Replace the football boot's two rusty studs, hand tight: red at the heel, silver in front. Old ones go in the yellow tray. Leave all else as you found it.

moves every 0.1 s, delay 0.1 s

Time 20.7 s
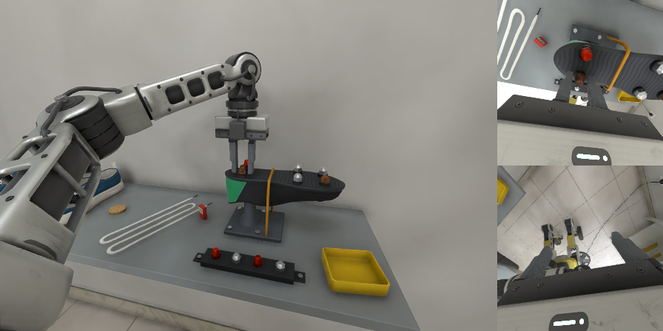C521 R592506237500600500580500440110e583479171 L496548362500600500597500476027e437516327 E536521

L500499500500500500473
hold
hold
hold
L500500500500496500500e499497499
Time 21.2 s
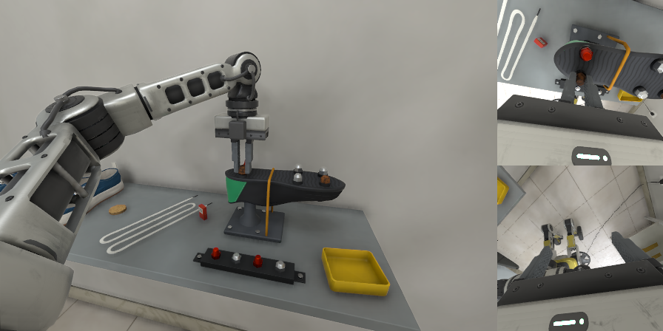C521 R592506237500600500580500440110e583479171 L496548362500600500597500476016e437516327 E536521

L500500500500477500500e499495498
L500500500500456500500
L500500500500446500500
L500500500500445500500
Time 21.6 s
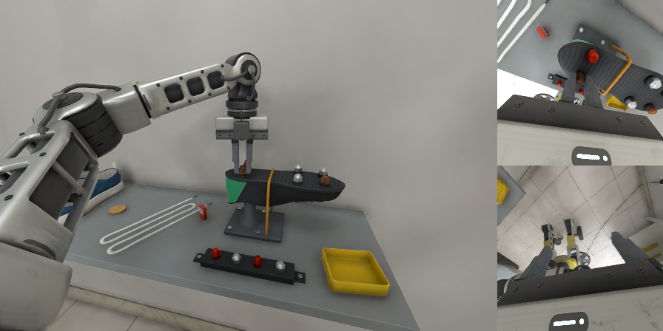C521 R592506237500600500580500440110e583479171 L496548362500600500600500509016e437514326 E536521

L500500500500445500500e500495498
L500500500500444500500
L500500500500444500500
L500500500500444500500
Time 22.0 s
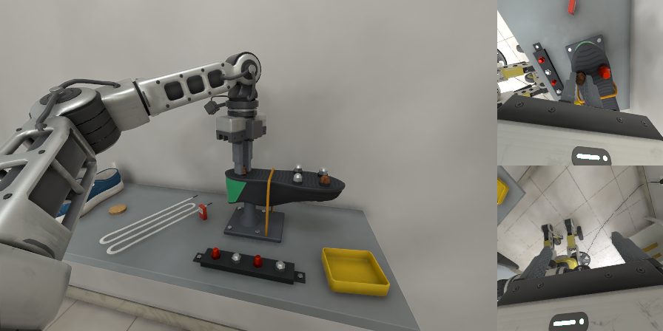C521 R592506237500600500580500440110e583479171 L496548362500600500561500579016e437513326 E536521

L500500500500444500500e499495498
L500500500500444500500
L500500500500444500500
L500500500500444500500
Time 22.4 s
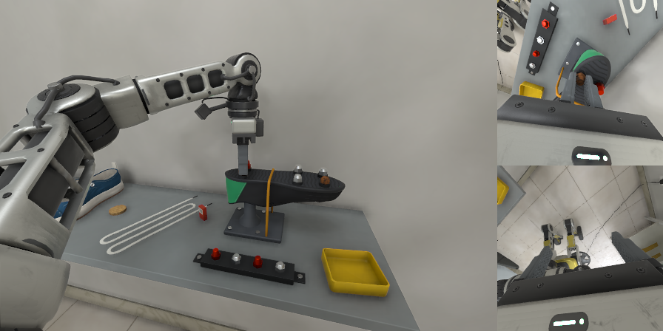C521 R592506237500600500580500440110e583480171 L496549362500600500482500598016e437512325 E536521

L500500499500444500500e500494497
L500500499500444500500
L500500499500445500500
L500500499500445500500
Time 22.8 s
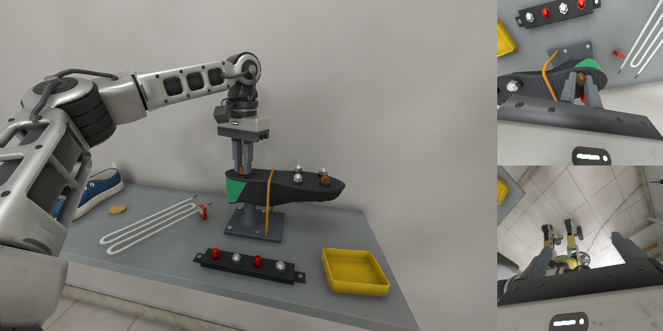C521 R592506236500600500580500440110e583479171 L496548362500600500415500552016e437509324 E536521

L500500499500444500500e500493497
L500500499500444500500
L500500499500444500500
L500500499500444500500
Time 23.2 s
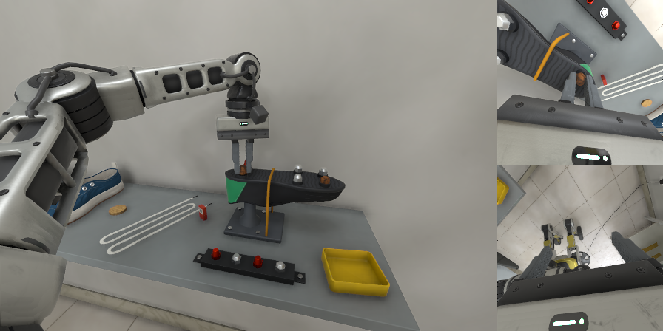C521 R592506237500600500580500440110e583479171 L496549363500600500404500472016e437507323 E536521

L500500499500445500500e501493496
L501500499500445500500
L501500499500444500500
L501500499500445500500
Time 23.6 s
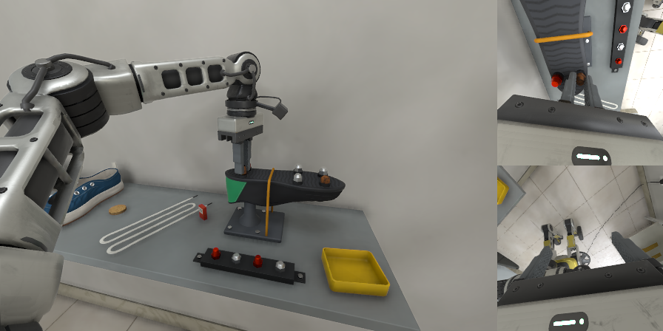C521 R592506236500600500580500440110e583479171 L496548362500600500455500411016e437505322 E536521

L501500499500451500500
L501500500500459500511
L501500500500476500500
L500500500500491500500
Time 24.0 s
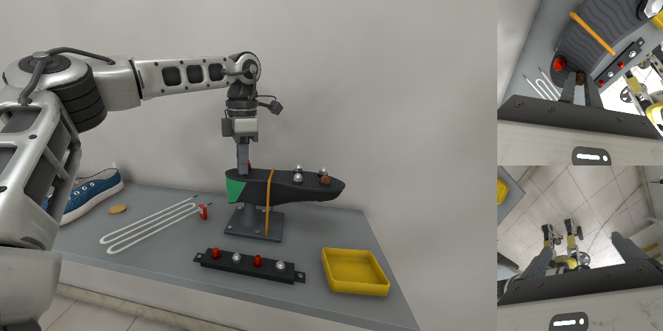C521 R592506237500600500580500440110e583479171 L496548362500600500526500404027e438503321 E536521

hold
hold
hold
L500500500500524500500e500500500
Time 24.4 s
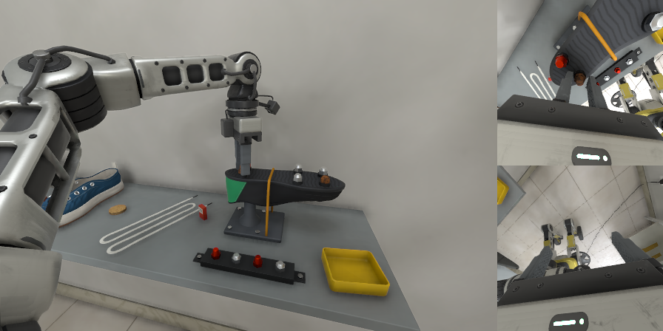C521 R592506237500600500580500440110e583479171 L496548362500600500534500406027e438503321 E536521

L500500500500547500500
L500500500500555500500
L500500500500555500500
L500500500500556500500
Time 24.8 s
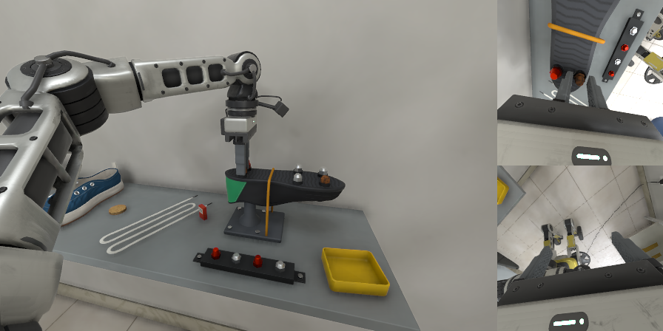C521 R592506237500600500580500440110e583479171 L496548362500600500470500405027e438504322 E536521

L500500500500556500500e500504503
L500501500500556500500
L500500500500556500500
L500500500500556500500
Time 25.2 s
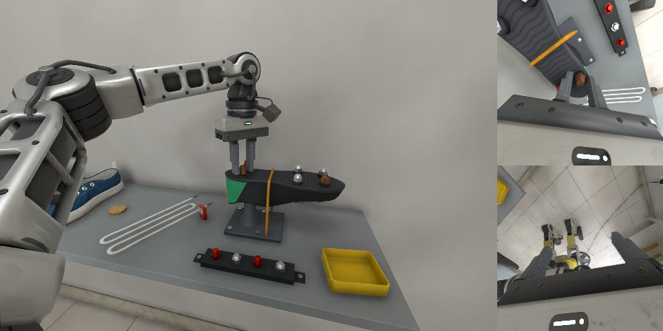C521 R592506237500600500580500440110e583479171 L496548362500600500409500458027e437507323 E536521

L500500500500555500500e500503501
L500500500500555500500
L500500500500556500500
L500500500500556500500
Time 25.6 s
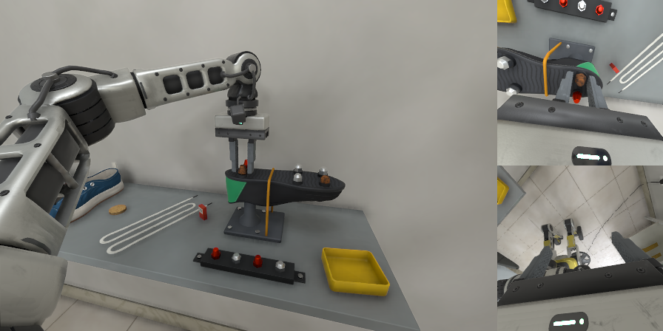C521 R592506236500600500580500440110e583479171 L496548362500600500408500539027e437509324 E536521

L500500500501556500500
L500500500500556500500e499502501
L500500500500556500500
L500500500500556500500
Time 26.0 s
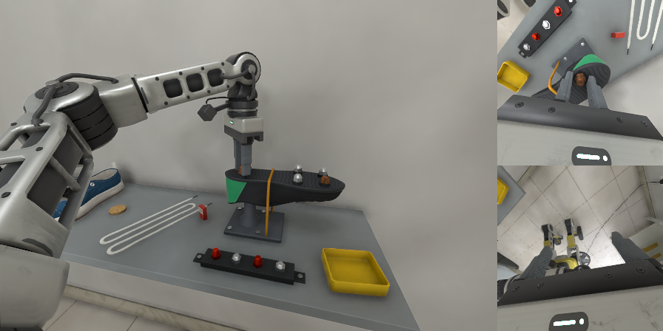C521 R592506237500600500580500440110e583480171 L496548362500600500467500594027e437511325 E536521

L500501500500555500500
L500500500500555500500
L500500500500556500500e500501500
L500500500500556500500
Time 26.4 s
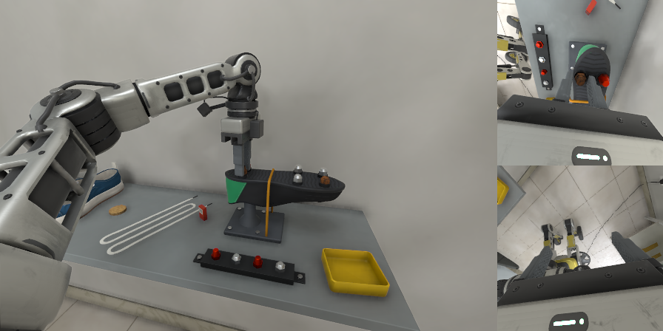C521 R592506237500600500580500440110e583480171 L496549362500600500547500588027e437513326 E536521

L500499500500556500500
L500500500500556500500
L500500501500555500500
L500500500500553500500e501501501
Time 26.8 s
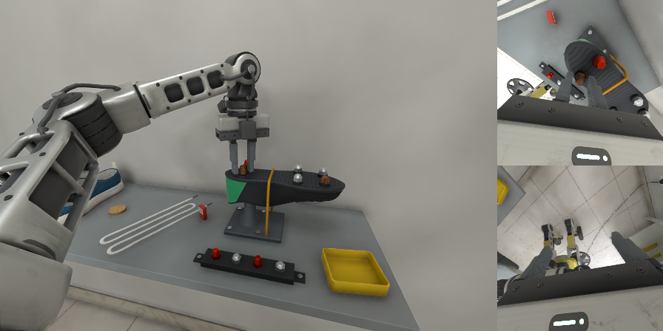C521 R592506237500600500580500440110e583479171 L496548362500600500597500524027e437515326 E536521

L500500500500548500500
L500500500500530500500
L500501500500511500500
hold
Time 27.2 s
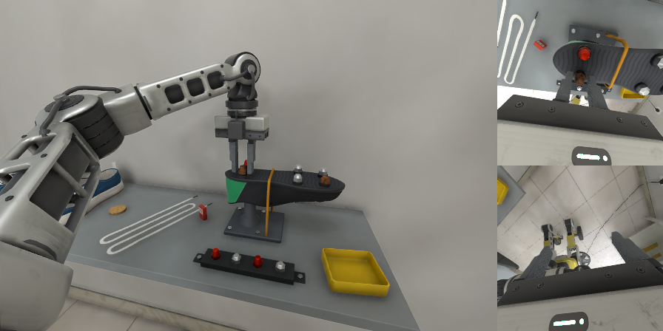C521 R592506237500600500580500440110e583480171 L496548362500600500595500469027e437515327 E536521

L500500500500500500473
hold
hold
hold
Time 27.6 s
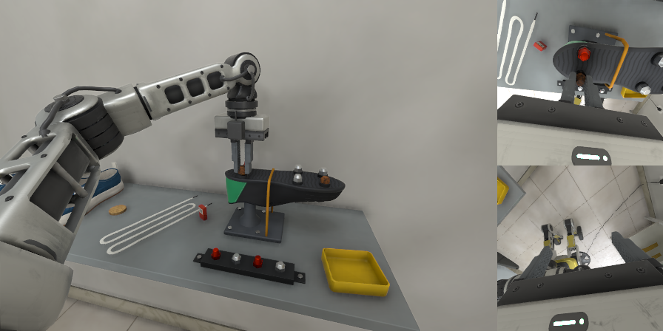C521 R592506237500600500580500440110e583480171 L496548362500600500595499468016e437516327 E536521

L500500500500496501500
L500500500500477501500
L500500500500456500500
L500500500500446500500e499495498
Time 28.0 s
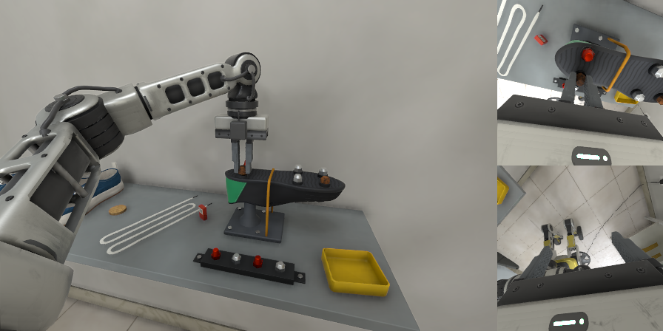C521 R592506237500600500580500440110e583480171 L496548362500600500600500491016e437515327 E536521

L500500500500444500500
L500500500500444500500
L500500500500444500500
L500500500500444500500e501495498
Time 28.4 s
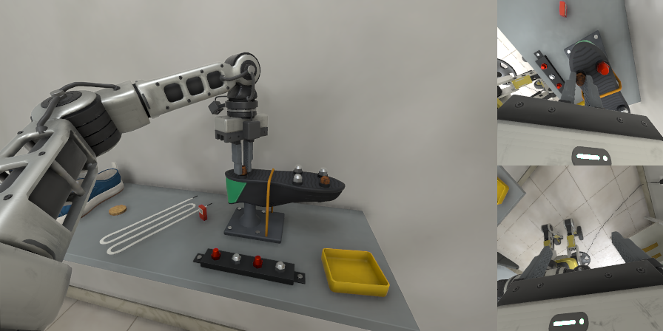C521 R592506237500600500580500440110e583480171 L496549362500600500574500567016e437514326 E536521

L500500500500445500500
L500500500500445500500
L500500500500444500500
L500499500500444500500e500494498
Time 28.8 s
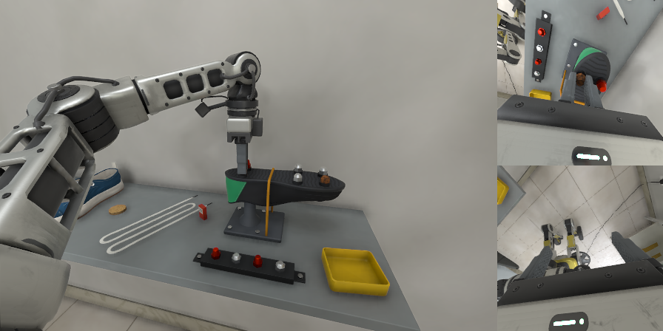C521 R592506236500600500580500440110e583479171 L496548362500600500500500600016e437512325 E536521

L500499500500444500500
L500498500500444500500
L500498499500444500500
L500498499500444499500e500493497
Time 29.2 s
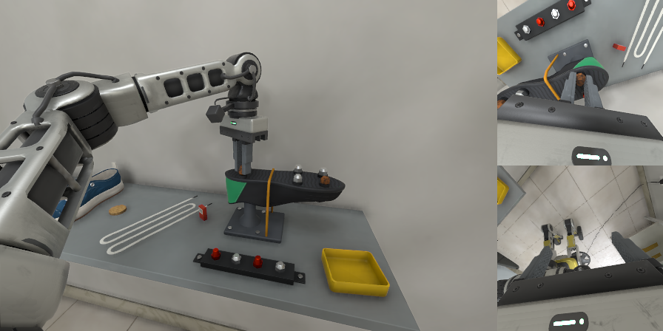C521 R592506237500600500580500440110e583479171 L496548362500600500426500567016e437511325 E536521

L500497499500445499500
L500497499500448500500
L500497499500454500500
L500499500500471500500
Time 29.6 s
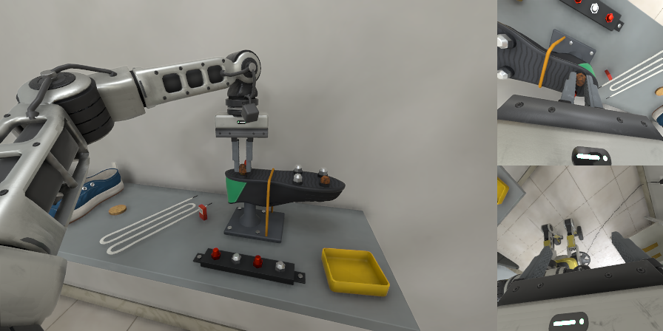C521 R592506237500600500580500440110e583480171 L496547362500600500400500495016e437508324 E536521

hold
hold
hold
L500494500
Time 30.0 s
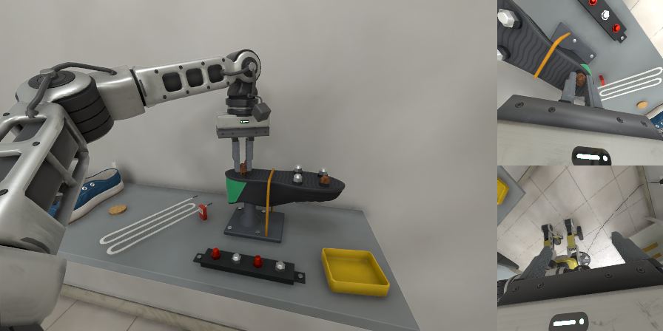C521 R592506237500600500580500440110e583479171 L496547362500600500403500478016e437508323 E536521

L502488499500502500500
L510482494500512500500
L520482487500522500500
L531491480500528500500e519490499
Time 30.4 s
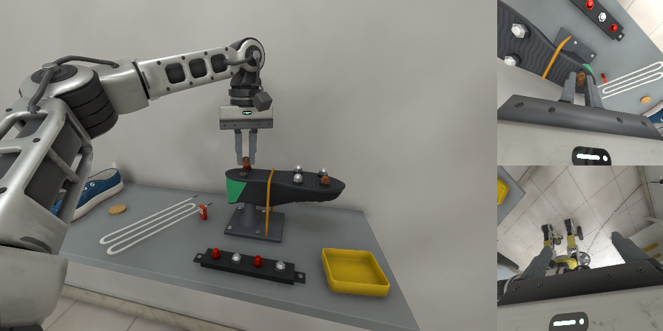C521 R592506237500600500580500440110e583479171 L499542360500600500401500490017e439506323 E536521

L539503474500531500500
L543509472500534500500
L544510472500536500500
L544509472500536500500
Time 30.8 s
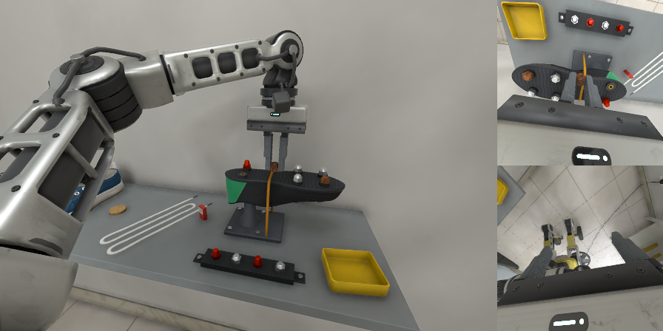C521 R592506237500600500580500440110e583480171 L516543349500600500407500537016e449503323 E536521

L543509471500537500500
L543510471499537499500
L543511472499537499500e536502497
L542516473500536500500
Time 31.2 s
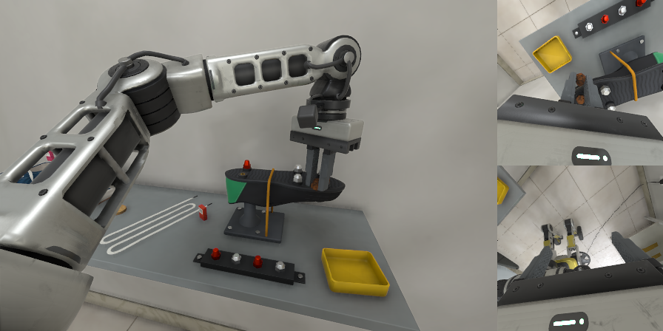C521 R592506237500600500580500440110e583479171 L535547337500600500441500581016e463504324 E536521

L539522475500535500500
L533531479500534500500
L526539484500531499500
L517545489500527499500
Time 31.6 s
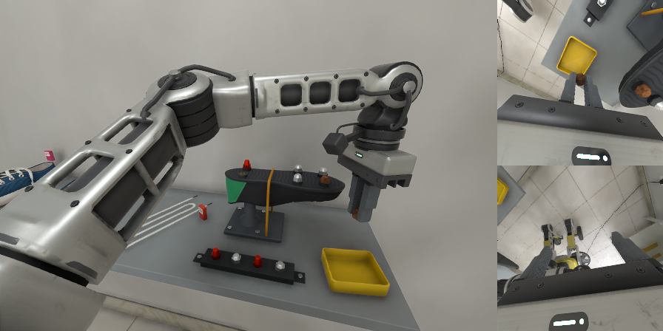C521 R592506237500600500580500440110e583479171 L551558327499600500489500599016e478508323 E536521

L509544494500521499500
L504535497500512500500
L501524500
L500512500
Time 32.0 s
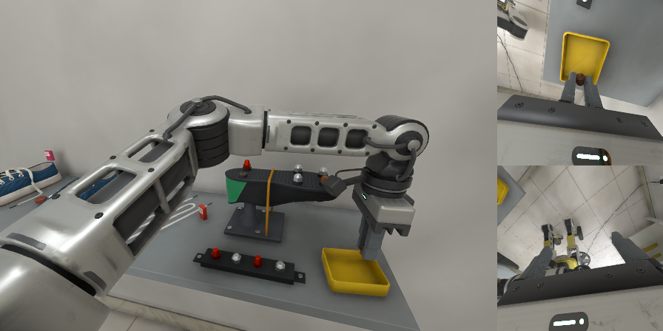C521 R592506237500600500580500440110e583479171 L554575324500600500515500599016e482517325 E536521

hold
hold
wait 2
L499508500
L499515500
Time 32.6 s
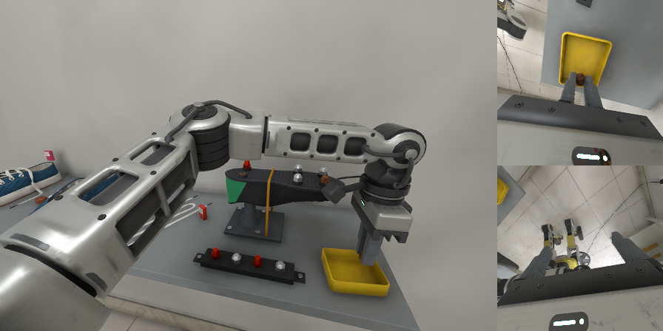C521 R592506237500600500580500440110e583479171 L554577324500600500515500599016e482518325 E536521

L500518500
L500516500e501504501
L500513500
L500508500500500500511
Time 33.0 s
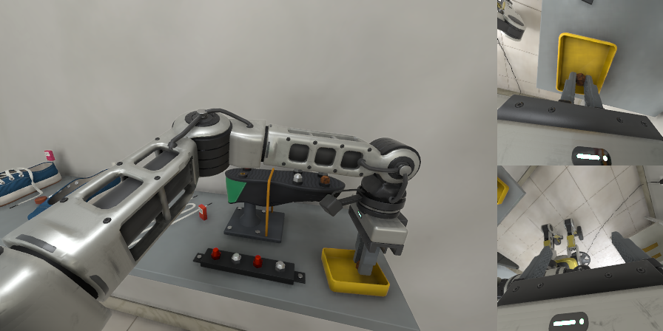C521 R592506237500600500580500440110e583479171 L554584324500600500514500599016e482521326 E536521

L500505500
hold
hold
hold
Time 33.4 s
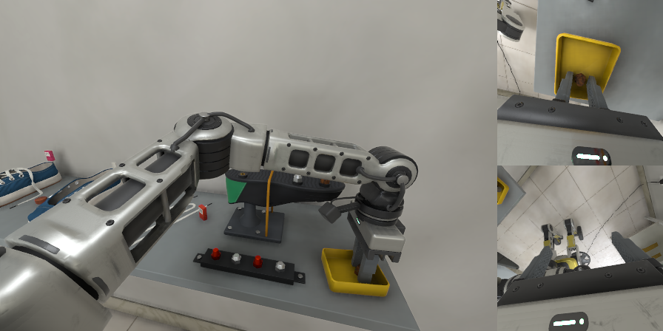C521 R592506237500600500580500440110e583480171 L554586324500600500514500599027e483522326 E536521

hold
L500492500
L499483501500501500503
L495474501500503500500
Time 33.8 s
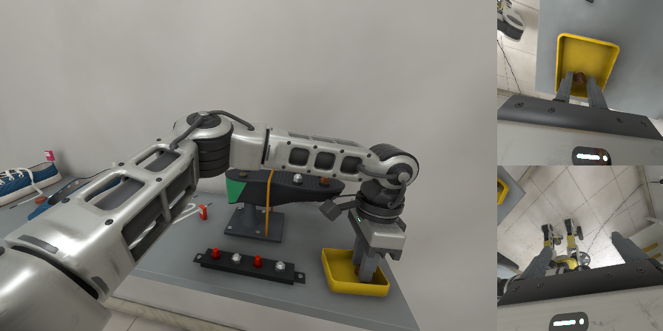C521 R592506237500600500580500440110e583480171 L554584324500600500515500599027e483521326 E536521

L488471501500506500500
L471481503500510500500
L456495504500513500500
L449502505500515500500
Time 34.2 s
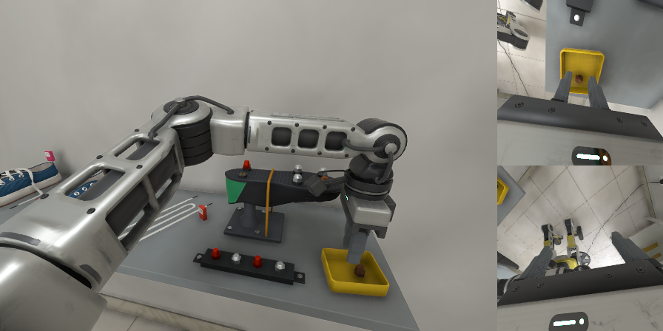C521 R592506237500600500580500440110e583480171 L545575325500600500526500597030e476517327 E536521

L449502505500516500500
L449502505500516500500e449503502
L449503505499516501500
L451503504499515501500
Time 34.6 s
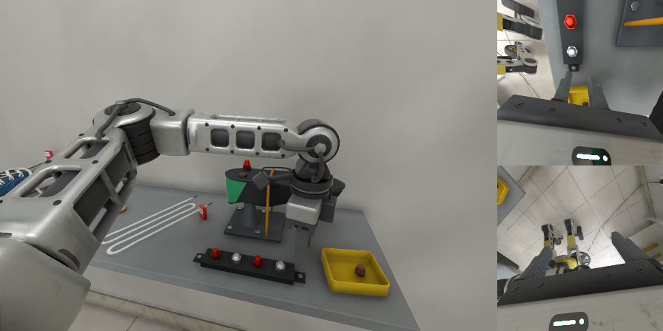C521 R592506237500600500580500440110e583479171 L523575327501600501548499588030e453518330 E536521

L455503504500515501500
L465502503500514501500
L477501502500511500500
L489500502500506500500
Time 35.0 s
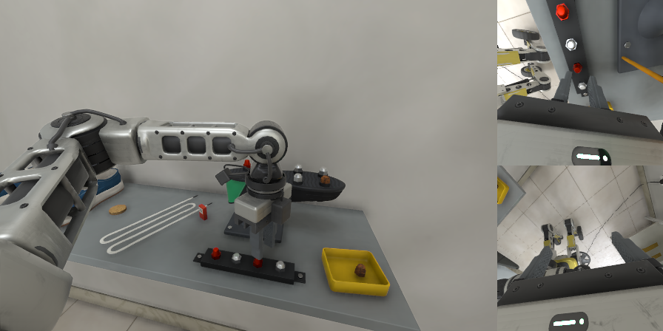C521 R592506237500600500580500440110e583479171 L506576329500600500566500575030e435522328 E536521

L496500501
hold
hold
L501507499
L502513498
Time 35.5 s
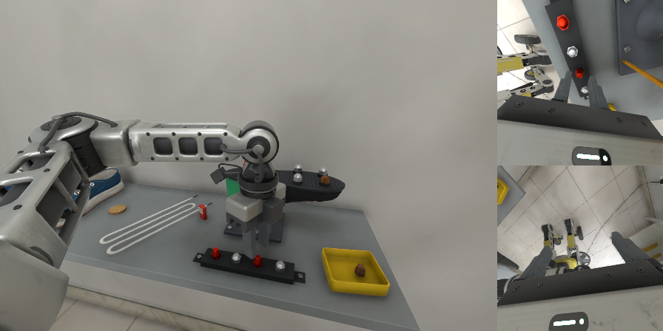C521 R592506237500600500580500440110e583479171 L504576329500600500568500573030e431523327 E536521

L501515499
L501514499
L500512500
L500508500500501500500
